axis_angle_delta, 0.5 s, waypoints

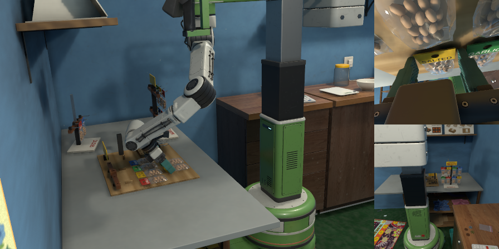R 547 124 827, -57 -2 -82, 2 -100 1, 64. Base. Camera 899 1550 1459, -29 -91 -29, -95 31 -6

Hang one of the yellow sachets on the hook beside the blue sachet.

position: 0.0 0.0 0.0; rotation: 0.24 -0.87 0.44 0.1; gripper: 5.0
base: 0.0 0.0 0.0
